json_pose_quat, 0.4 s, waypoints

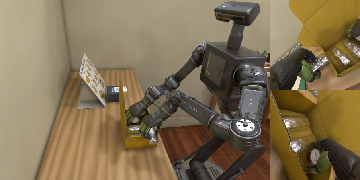R 516 -61 829, 15 -31 -94, 90 43 0, 69, tips 15 4 125, 21 89 125, 4 88 126, -13 89 122, -27 92 108. L 477 184 935, 0 0 -100, -100 0 0, 43, tips 15 -18 124, 21 -76 125, 4 -76 125, -12 -77 122, -27 -73 109. Base. Camera 686 914 1565, -15 -87 -47, -99 16 2
{"right": {"position": [0.516, -0.061, 0.829], "rotation": [0.146, 0.527, 0.832, -0.092], "gripper": 0.069, "thumb": [0.015, 0.004, 0.125], "index": [0.021, 0.089, 0.125], "middle": [0.004, 0.088, 0.126], "ring": [-0.013, 0.089, 0.122], "little": [-0.027, 0.092, 0.108]}, "left": {"position": [0.477, 0.184, 0.935], "rotation": [0.002, 0.705, -0.709, 0.002], "gripper": 0.043, "thumb": [0.015, -0.018, 0.124], "index": [0.021, -0.076, 0.125], "middle": [0.004, -0.076, 0.125], "ring": [-0.012, -0.077, 0.122], "little": [-0.027, -0.073, 0.109]}, "base": [0.000, 0.000, 0.000]}

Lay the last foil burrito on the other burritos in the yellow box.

{"right": {"position": [0.515, -0.061, 0.849], "middle": [0.004, 0.089, 0.126], "little": [-0.027, 0.090, 0.109]}, "left": {"position": [0.477, 0.184, 0.936], "gripper": 0.028, "thumb": [0.016, -0.024, 0.124], "index": [0.021, -0.073, 0.125], "middle": [0.004, -0.074, 0.125], "little": [-0.027, -0.072, 0.109]}}
